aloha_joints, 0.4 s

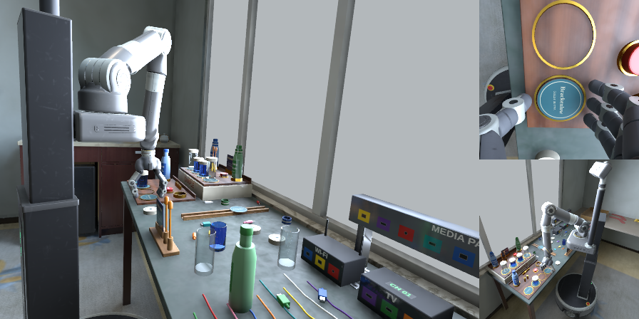R joints -38 53 8 128 81 -9 -20, 320 261 37, 2 -1 -100, 97 -23 3, 87, tips 0 -56 176, 30 53 178, 0 55 178, -30 53 178. Torso joints 878. Base. Camera -201 -937 421, 66 73 -15, 75 -66 8
[-0.669, 0.925, 0.134, 2.237, 1.413, -0.155, -0.349, 0.57, 0.000, -0.056, 0.176, 0.030, 0.053, 0.178, 0.000, 0.055, 0.178, -0.030, 0.053, 0.178, 0.878, 0.000, 0.000, 0.000]

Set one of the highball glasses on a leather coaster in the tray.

[-0.598, 0.818, 0.133, 2.330, 1.493, -0.141, -0.498, 0.52, 0.000, -0.050, 0.176, 0.030, 0.048, 0.178, 0.000, 0.050, 0.178, -0.030, 0.048, 0.178, 0.877, 0.000, 0.000, 0.000]
